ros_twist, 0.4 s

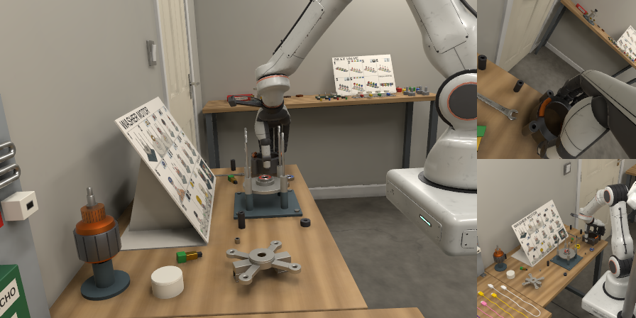R 459 -381 842, 0 0 -100, -4 -100 0, 95, tips 23 8 177, 30 124 178, 6 125 178, -18 124 173, -40 122 155. Base. Camera 528 767 1165, 2 -96 -27, -100 0 -6

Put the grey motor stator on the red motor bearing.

twist: {linear: {x: 0.001, y: -0.002, z: 0.052}, angular: {x: 0.00, y: 0.00, z: 0.00}}
gripper: {position: 0.081}
thumb: {thumb_x: 0.000, thumb_y: 0.000, thumb_z: 0.000}
index: {index_x: 0.000, index_y: 0.000, index_z: 0.000}
middle: {middle_x: 0.000, middle_y: 0.000, middle_z: 0.000}
ring: {ring_x: 0.000, ring_y: 0.000, ring_z: 0.000}
little: {little_x: 0.000, little_y: 0.000, little_z: 0.000}
cmd_vel: {linear: {x: 0.000, y: 0.000}, angular: {z: 0.000}}
